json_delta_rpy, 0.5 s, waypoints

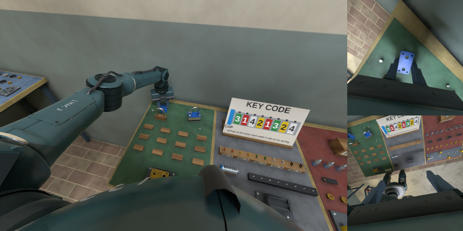R 336 -245 1371, 0 0 -100, 0 -100 0, 110. L 626 209 864, 1 0 -100, 45 -89 1, 33. Base. Head 14 48. Camera 105 19 1406, 65 16 -74, 24 -97 0

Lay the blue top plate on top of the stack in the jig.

{"right": {"position": {"x": 0.5, "y": 0.0, "z": -0.1}}, "left": {"position": {"x": -4.1, "y": -1.9, "z": 20.0}, "rotation": {"roll": 0.1, "pitch": 0.1, "yaw": -3.8}, "grip": 0.00}, "base": {"forward": -0.1, "left": -0.1, "turn_left": 0.0}, "head": {"pan": -0.1, "tilt": -0.1}}
